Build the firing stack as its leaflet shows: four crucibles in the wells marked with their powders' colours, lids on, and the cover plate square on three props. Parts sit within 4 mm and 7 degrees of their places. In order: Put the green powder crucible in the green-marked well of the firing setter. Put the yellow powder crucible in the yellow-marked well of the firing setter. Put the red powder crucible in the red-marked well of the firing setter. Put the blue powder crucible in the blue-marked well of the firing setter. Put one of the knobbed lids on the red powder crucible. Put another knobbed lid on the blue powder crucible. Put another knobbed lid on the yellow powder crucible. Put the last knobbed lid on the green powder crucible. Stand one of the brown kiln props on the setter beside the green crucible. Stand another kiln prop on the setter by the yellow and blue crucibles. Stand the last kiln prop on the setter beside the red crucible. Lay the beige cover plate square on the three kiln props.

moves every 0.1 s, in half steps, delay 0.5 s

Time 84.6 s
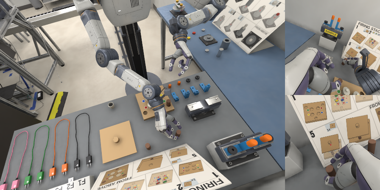C557 R523653295572562468459499409021t515522625i515572626m507543574r490541566l479539560e437615389 L526618356448559438424500565021t515478624i515428626m506457574r490460566l478461559e591604459

Rt500507500i500493500
Rt500506499i500496499
Rt500502499i500496499
Rt500505499i501491498m500500498r500500498l500500498
R499490502m500500497r500500497
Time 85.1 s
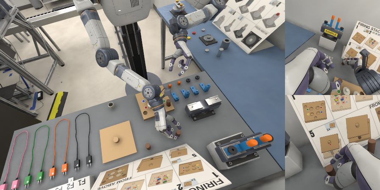C557 R523653295572562468459499409015t515525625i515567626m507543574r490541566l479539560e438615389 L526618356448559438424500565021t515478624i515428626m506457574r490460566l478461559e591604459

R496474507t501506498m500500497l500500497
R488460526t501508498i501494498m500500497r500500497
R474454552502504500500t501507498m500500497r500500497l500500498
R461456576502506500500m500500497l500500498
R453458592500506500500m500500497r499501497l500501498e425550531
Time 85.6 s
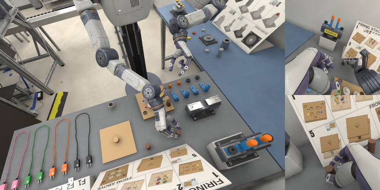C557 R523653295572562468459499409009t515528625i515561626m507543573r490541565l479539559e438615389 L526618356448559438424500565021t515478624i515428626m506457574r490460566l478461559e591604459

R450464597500506500500e428546535
R451466601500506500500e436542539
R451470601500508500500e445538543
R451472601500508500500e449534544
R451476601500508500500e454532545
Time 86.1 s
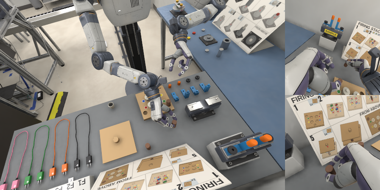C557 R517644305571562466457500410009t515528624i516561625m507544568r491541561l479540555e428622391 L526618356448559439424500565021t515478624i515428626m506457574r490460566l478461559e591604459

R450480603500508500500e455530549
R450492603500508500500e456530553
R449506602500506500500e455528557
R457526589500506500500e455526559
R466546570500506500500e459522558
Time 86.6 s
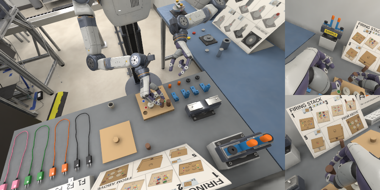C557 R505636330569562461451500413009t515528624i516561625m507544567r490541559l478540554e412632401 L526618356448559438424500565021t515478624i515428626m506457574r490460566l478461559e591604459

R479558549e469516547
R490556525500502500500e477510533
R496540509
R498522500
R498506500
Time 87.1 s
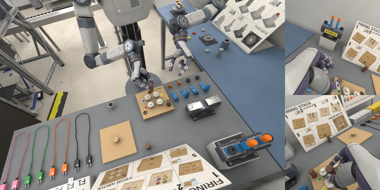C557 R493636354566561457446500416009t515528624i516561625m507544567r490541559l478540554e401639414 L526618356448559438424500565021t515478624i515428626m506457574r490460566l478461559e591604459

hold
hold
R500504500
R500508498
R500512498
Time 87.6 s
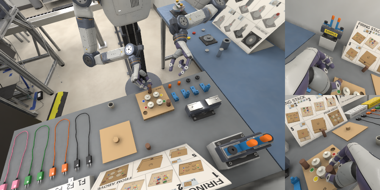C557 R491646358566561456445500417009t515528624i516561625m507544567r490541559l478540554e396641421 L526618356448559438424500565021t515478624i515428626m506457574r490460566l478461559e591604459

R500514500
R500516500
R500516500
R500512500
R500510500
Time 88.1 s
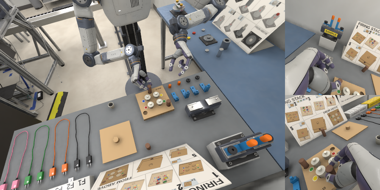C557 R490647358566562456445500417009t515528624i516561625m507544567r490541559l478540554e396641422 L526618356448559438424500565021t515478624i515428626m506457574r490460566l478461559e591604459

R500506500
hold
hold
R500500500500504500500t502505499i501496499
R500498502500506500500t500502500i500498500
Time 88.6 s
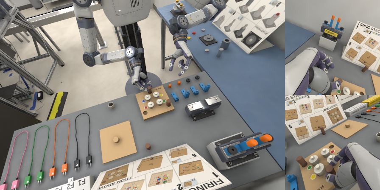C557 R490651358566562456445500417009t515528624i516561625m507544567r490541559l478540554e395641423 L526618356448559438424500565021t515478624i515428626m506457574r490460566l478461559e591604459

Rt500499500i500501500
Rt499497500i499503500
Rt500495500i500505500
Rt500492500i499510500m500500502r500500502l500500502
Rt501497500i500508500m500500505r500498503
R500498498r500498504
